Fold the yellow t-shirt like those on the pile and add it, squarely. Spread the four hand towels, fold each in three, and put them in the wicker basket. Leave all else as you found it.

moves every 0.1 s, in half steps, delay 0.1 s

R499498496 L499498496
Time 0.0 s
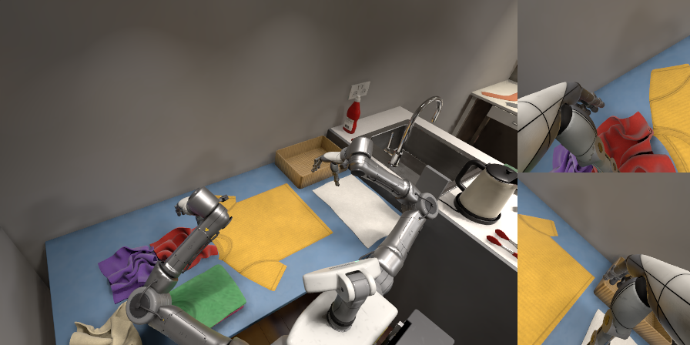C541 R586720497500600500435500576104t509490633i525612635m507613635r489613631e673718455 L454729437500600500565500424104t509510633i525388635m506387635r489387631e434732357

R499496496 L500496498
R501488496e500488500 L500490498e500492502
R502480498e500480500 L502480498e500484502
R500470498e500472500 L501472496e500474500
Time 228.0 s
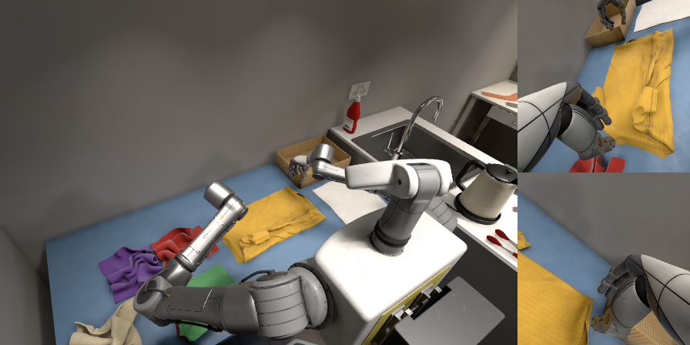C541 R559740516499600501444499583038t514523634i525577635m507577635r489578631e654703457 L488733440496599486478486404020t516467634i525432636m507431636r489431631e447707348

R500498498500500498500 L520506497504490499500m500501500
R498500498 L538514496506480499500t500497500i500503500m500503500r500503500
R498500500 L554524498510472498500t500495499i500504499m500502499r500502500
R498500500498500500500 L564530496512468498500t500500501i500502500m500501500r500501500
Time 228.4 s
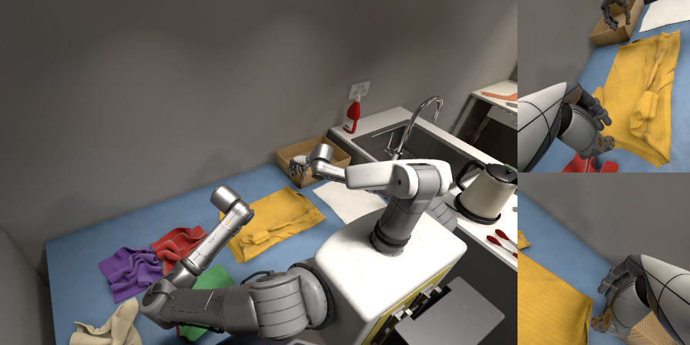C541 R559741516500600500444500583038t514523634i525577635m507577635r489578631e653703457 L494735440498599489487489401016t516466634i525433636m507433635r489433631e450710348

R498500500 L566532494510468498500t500501500i500501500r500502500
R496500499 L560534493508468501500t500495499i500504499m500502500r500503500
R496500499 L556536493508468501500t500499500i500501500m500501500r500501500
R496500499 L551540492508470501500t500499500i500501500r500502500
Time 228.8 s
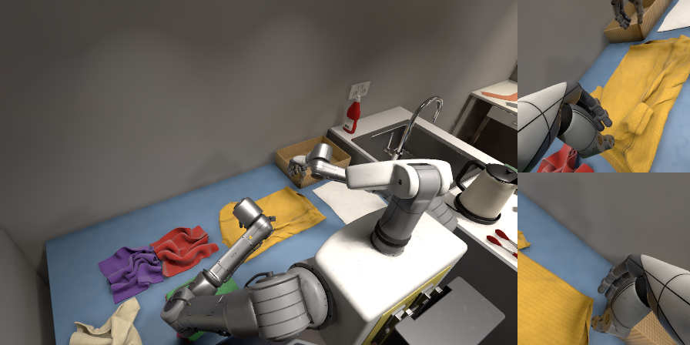C541 R558741517500600499444500583038t514523634i525577635m507577635r489578631e652703457 L507742440501600496511496401011t516463634i525437635m507435635r489435631e462722348

R498500498 L549540490506470501500t500494498i500503499m500502499
L545540491504470501500t500500501i500501500m500501500e557534501
L541542490502472502500t500498500i500501500
L539546488500472502500t500492497i499504498m500502499
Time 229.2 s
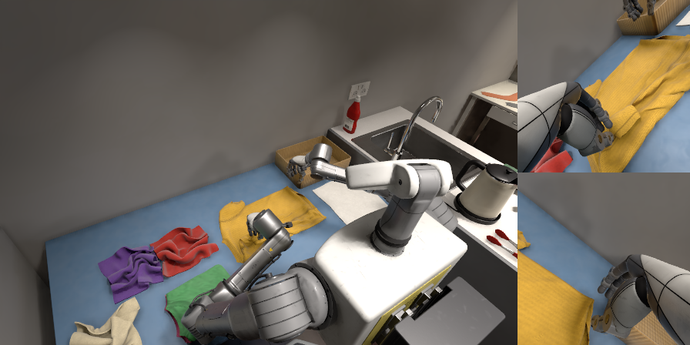C541 R558741517500600500444500583038t514523634i525577635m507577635r489578631e652703457 L518752439500600500535500406008t517461634i525438635m507436635r489437631e478733347

L536550486500470500500t499500500i500499500m500499500
L529548489500474500500m500501501
L515540496500484500500m500500501
L501530506500492500500
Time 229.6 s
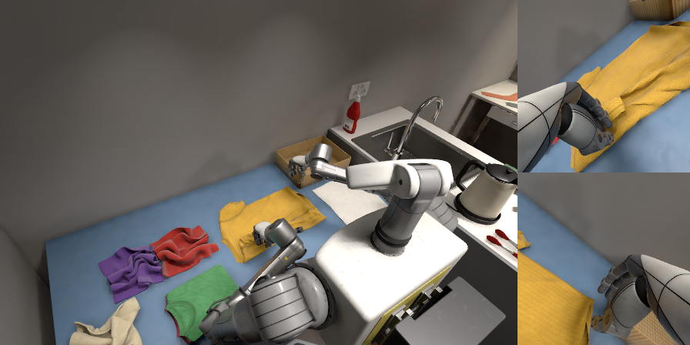C541 R558741517500600500443500583038t514523634i525577635m507577635r489578631e652703457 L524761437500600500551500414007t517460634i524438635m507436635r489437631e488738346

L488522516
L480512525e486490516
L478504530
L478502530
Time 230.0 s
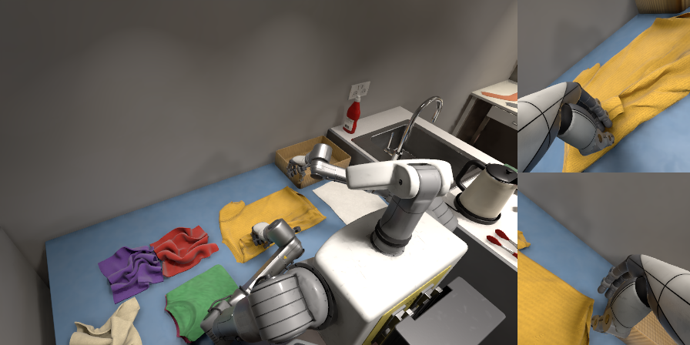C541 R558741517500600500443500583038t514523634i525577635m507577635r489578631e652703457 L521765441500600500552499415008t517461634i525437635m507437635r489437631e489738347

L479500532
L477498532
L473498535
L475498532
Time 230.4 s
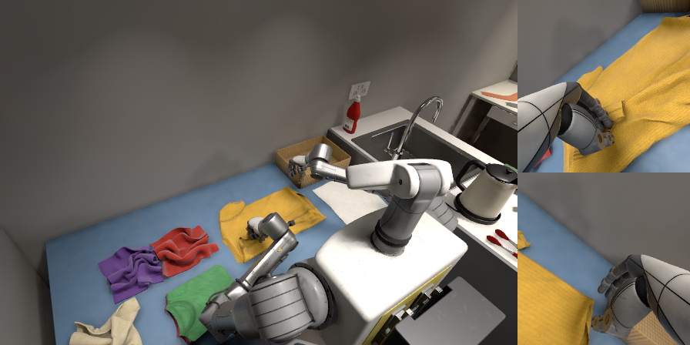C541 R558741517500600500443500583038t514523634i525577635m507577635r489578631e652703457 L517766449501600499552499415008t517461634i525437635m507437635r489437631e487736351

L475498532e488484524
L477498532e488484526
L477498532e490484526
L477498532
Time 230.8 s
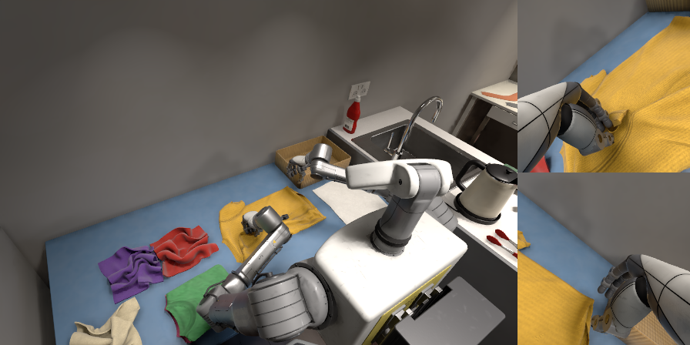C541 R558742517500600500443500583038t514523634i525577635m507577635r489578631e652703457 L511766456500600499552499415008t517461634i525437635m507437635r489437631e485733356

L477500532
L477498532
L479498532
L479498534
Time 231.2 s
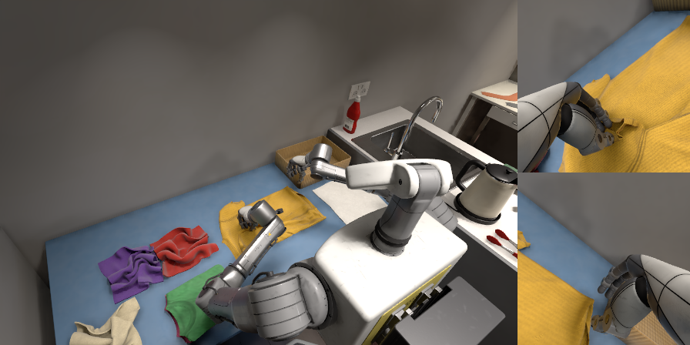C541 R558741517500600500443500583038t514523634i525577635m507577635r489578631e652703457 L506766464501600499552499415008t517461634i525437635m507437635r489437631e484730361

L477500532
L477498532
R498500498 L475496532502500502500
R494506499 L473488535t499503500i500497500m500498500r500497500
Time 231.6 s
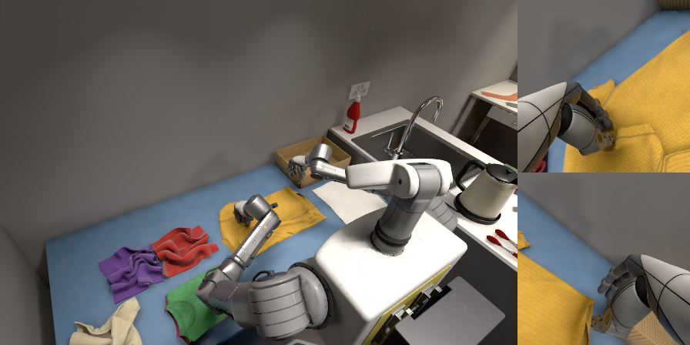C541 R558742517500600500444500583038t514523634i525577635m507577635r489578631e652703457 L502766471501600499552499415008t517461634i525437635m507437635r489437631e483727366

R488518504502500500500 L468474531504498501500e488476528
R483532507504500501500 L466464530504496501500t499503500m500497500r500497500e484474527
R477542510505500503500 L462460528505496503500t499505500i500496500m500495500r500496500e486474527
R475544510 L462464530504496501500t500503500i500497500m500497500r500497500e490474526
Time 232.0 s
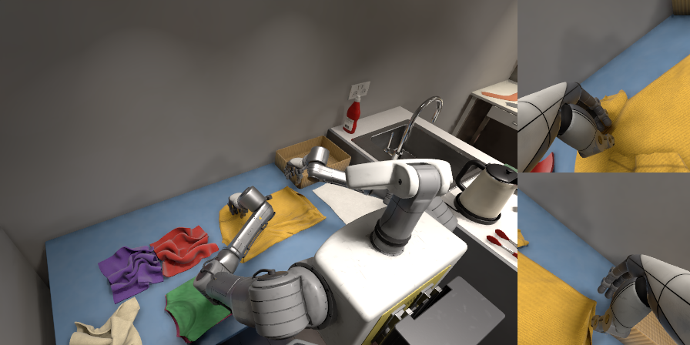C541 R555747519499600501443499582038t514523634i525577635m507577635r489578631e649706457 L495761478499600501554502416014t516464634i525434635m507434635r489434631e481723371

R476540512502500502500 L463478532502496502500t499505500i500495500m500495500r500495500e494476525
R476536512 L461496533502496502500t500502500i500498500m500498500r500498500e498478527
R478534514 L463512532t499505500i500495500m500495500r500496500
R480528511 L464518530502498500500t500502500i500498500m500498500r500498500
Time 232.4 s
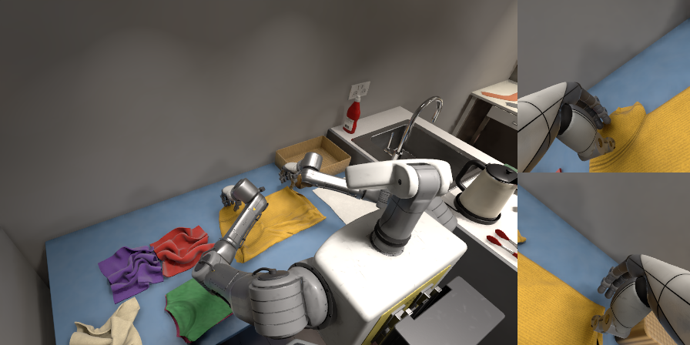C541 R550756522498600502443498582038t514523634i525577635m507577635r489578631e643710456 L487758486498600503556503417023t515469634i525430635m507430635r489429631e480718376

R485522506502500500500 L471518523t499505500i500495500m500495500r500495500
R488512504 L480512513t499505500i500495500m500495500r500494500
L490506504
hold
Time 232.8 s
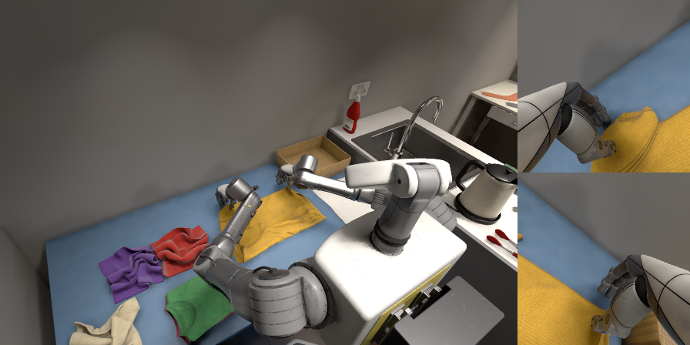C541 R547760524499600502443498582038t514523634i525577635m507577635r489578631e639711456 L481762491498600503556503417034t514474634i525424635m507424635r489423631e480715380

hold
hold
R502502498 L499502496
R503508495 L499506496
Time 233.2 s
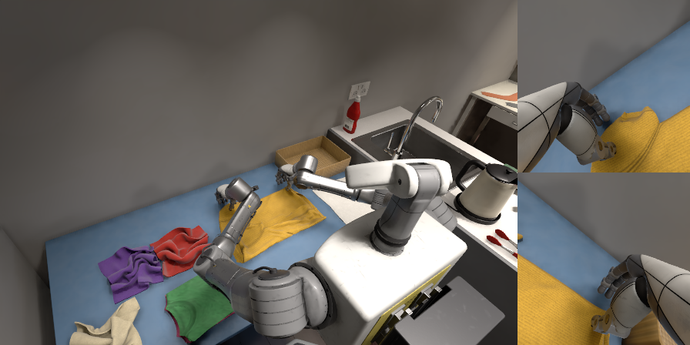C541 R547760524499600502443497582038t514523634i525577635m507577635r489578631e638711456 L481762491498600503556504417037t514476634i525423635m507423635r489422631e480715380

R505514493 L501510496
R507518493 L503512495500498500500
R507520495502500502500 L503514495
R507520495 L501514496
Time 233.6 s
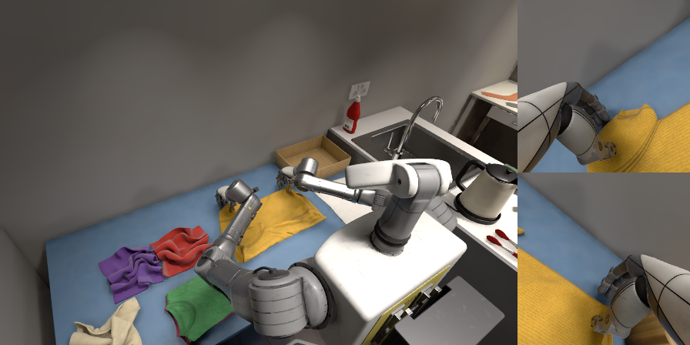C541 R548765523498600503443497582038t514523634i525577635m507577635r489578631e639713454 L482765490498600503557504418037t514476634i525423635m507423635r489422631e482716380

R505514495 L501510496
R505510495 L501506496
R503504495 L500502498
hold
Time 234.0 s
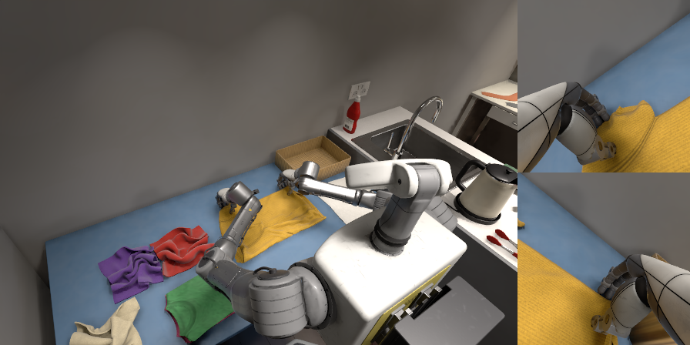C541 R549767523498600503443496582038t514523634i525577635m507577635r489578631e640714453 L482767490498600503557504418037t514476634i525423635m507423635r489422631e482717379

hold
L499498496
hold
hold
hold
R500496498 L499496496
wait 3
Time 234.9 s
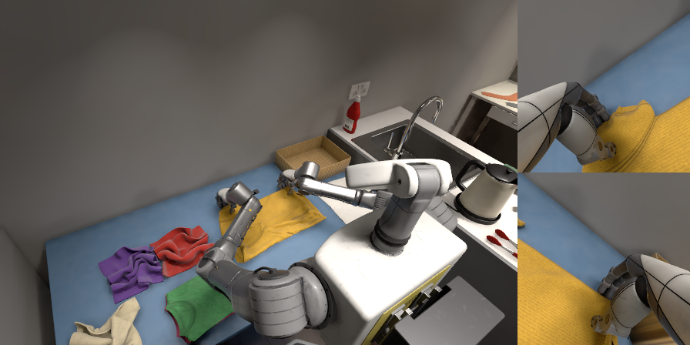C541 R549767523498600503443496582038t514523634i525577635m507577635r489578631e640715452 L482767490498600503557504418037t514476634i525423635m507423635r489422631e482717379

R499498496 L500500498
R499502496 L500502498
R500504498 L500504498
R500504498 L499504496
R500504498 L499504496
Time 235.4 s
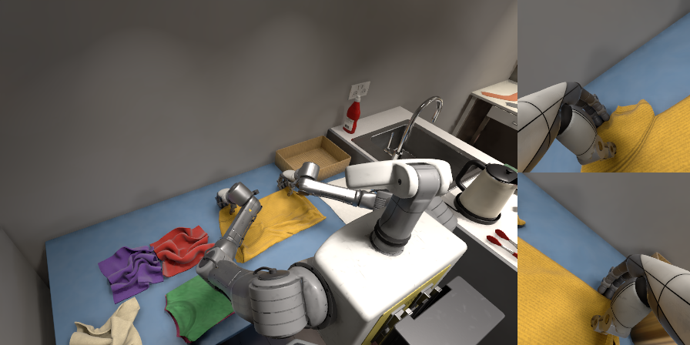C541 R549768523498600503443496582038t514523634i525577635m507577635r489578631e640715452 L482768490498600503557504418037t514476634i525423635m507423635r489422631e483717379

R500506498
R499502496t500502500r500497500 L499502496t500499500i500502500m500502500r500502500
R501500494t501510498i500496499m500498499r500494500 L501502496t501494499i500501500m500501500r500506500
R503502493t502518496i499491498m500495499 L503502493t501486497i500505499m500503499
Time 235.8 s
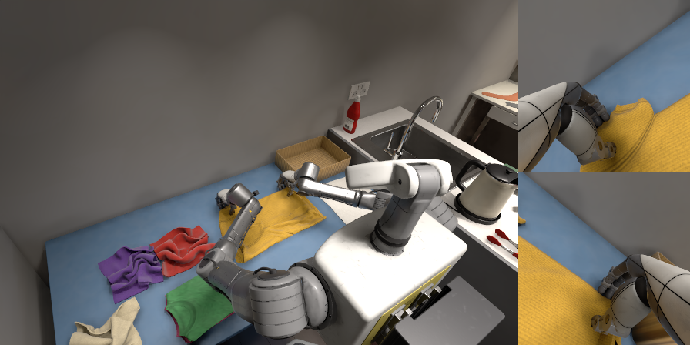C541 R549769523498600503443496582037t514524634i525577635m507577635r489577631e640715452 L482769490498600503557504418036t514475634i525424635m507423635r489422631e483717379

R503502493t502525493i499486497m500493498 Lt502478494i499509498m500505498
Rt501520494m500493499r500498500 L501502494t502477493i499512497m500507498r500502500
R501500496t500513496i500491498m500494499r500497500 L501502494t501483495i499510498m500506499r500502500
R503500493t499507498i500494499m500495499r500496500 L503502491t500490497i500507498m500505499r500503500
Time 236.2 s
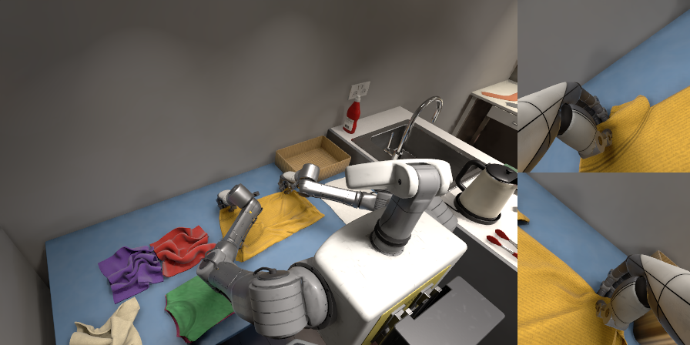C541 R550770522498600503443496582004t519547628i524564633m507570633r489572631e640716451 L483770489498600503557504418006t518453629i524433633m507429633r489428631e483718378

R503502491t499506498i499493498m500495499r500495500 Lt499493498i500506499m500504499r500504500
R503502493t499507498i499493498m500495499r500496500 L503502493t499493497i499507498m499505499r500504500
R503502493t499508498i499492498r500496500 L503502493t499493497i499508498r500503500
R503502493t499508497m499496499 L503502493t499492497i499509498m500504500r500503500
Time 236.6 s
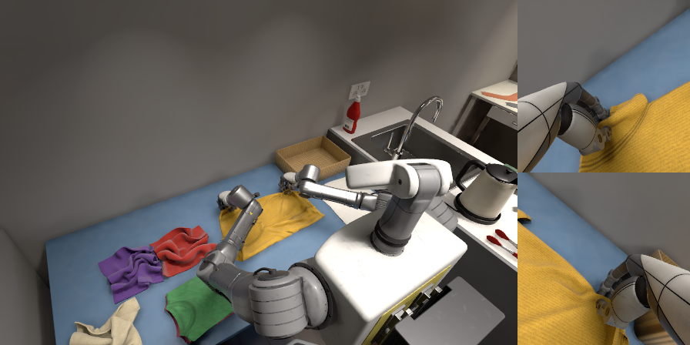C541 R550770521498600503443496582001t519548629i524564633m507566633r489566631e641716451 L483770488498600503557504418001t519451629i524434633m506434633r489432631e483719378

R503504493t500509496i499490497m499495499r500497500 L503504491t499492497
R503504493t500509496 L503504491498500500500t500491497m500504500r500502500
R505504491t500509496i499489497m500495499 L503506491t500490496i499510497m500504499r500502500
R505506491t500510496r500499500 L503506493t500489496m500505499r500502500
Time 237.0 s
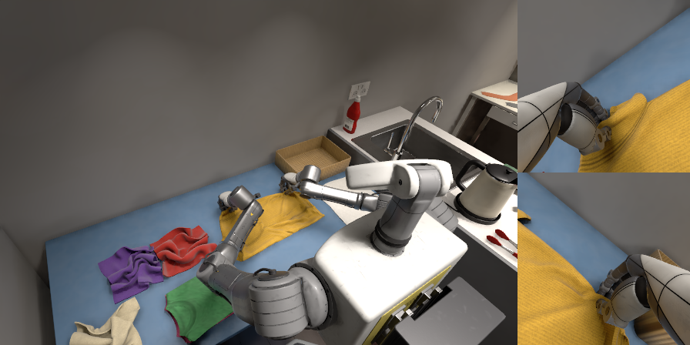C541 R551770520497600504443496582000t519549629i524564634m506565634r489563631e642716450 L484770487498600503557504418000t519451630i524434634m506435634r489435631e483719377

Rt500511496m500495499r500498500 L503506493t500489496i499511497r500502500
R503506493t500511496i499488496 L501506494t500489496
Rt500512496m500494498 L501506494t500489495i499512496m499505498r500502500
Rt500512495i498487496r500498500 Lt500488495m499506498
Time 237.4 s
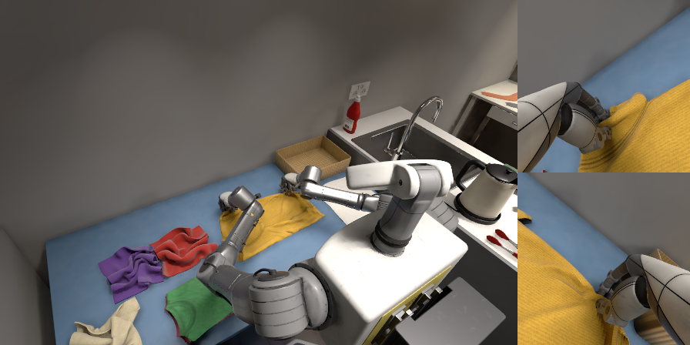C541 R552770520497600504443495582000t519549630i525564635m506564634r489562631e642717450 L484770487498600503557504418000t519451630i524434634m507435635r489437631e483719377

R501504496t500512495 Lt500488495i499513496
Rt500512495m500493498 L499504496t500488495
Rt500513495i498486495 Lt500488495r500501500
R502506498t500513494r500499500 Lt500487495i498513496m500506498
Rt501514494m500493497r500498500 Lt500487495
Rt501514494 Lt501486494r500501500
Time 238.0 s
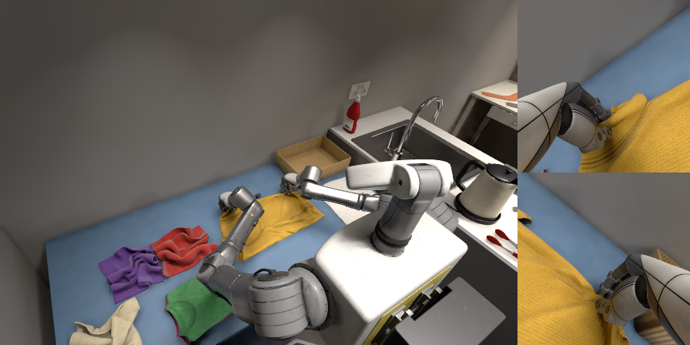C541 R552770519497600504443495582000t519549631i524564635m506563635r489560632e643717450 L484769486498600503557504418000t519451631i525435635m506436635r489439632e483720376

Rt501514494 Lt501486494i498514495m500507497
Rt501514494 Lt501486493r500501500
R502504498t501514494 L500502498t501486493
R501496496500500500500t501514494 L501492496500500502500t501486493
R503486495502500500500t501514494 L503480493502500502500t501486494
R503478493504500501500t501514494i499485495 L505466491505500503500t501486494
R503472491505500503500t501514494 L506460489505500503500t501486494
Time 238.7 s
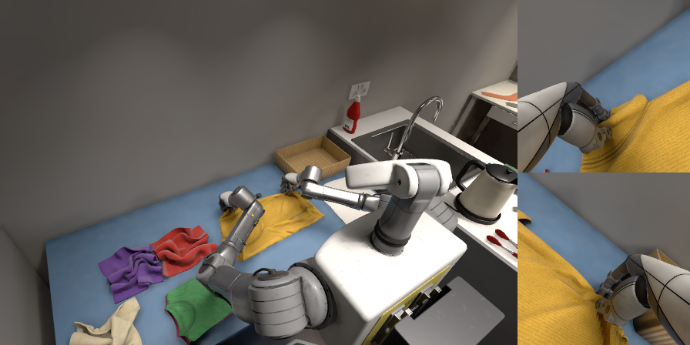C541 R552769519497600504443495582000t519549631i524564635m507563635r489559632e644717450 L484768486497600504557505418000t519451631i525435635m506437635r489440632e482720376

R504474489505500503500t501514494 L508460485505500503500t501485493
R506476489507500503500t501515494 L507462483505500503500t501485493
R506478487507500503500t501515493m499492497 L511466480505500503500t501485493
R506480485505500503500t501515493 L515468477505500503500t501485493
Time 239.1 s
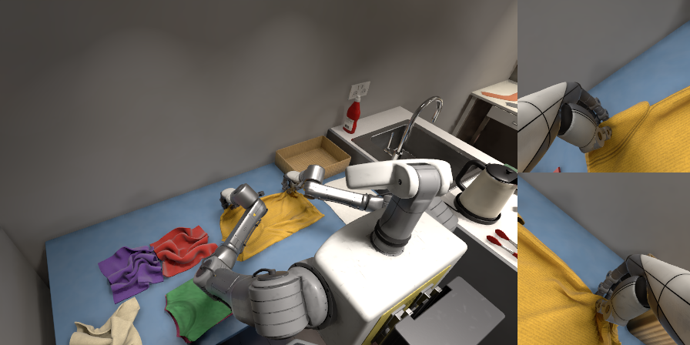C541 R553763518495599509444490582000t518549631i526563635m507563635r489559632e648717448 L486759484494599508557510418000t519451631i525435635m506437635r489440632e480721372

R510482484505500503500t501515493r500499500 L518472473505500503500t501486493
R509482482507500505500t501515494 L518474471505500503500t501486493e494506485
R511484480t501515493i497485494 L520478471507500503500t501486494e493506483
R511488480505500503500t501515493 L519484469505500503500t501486494
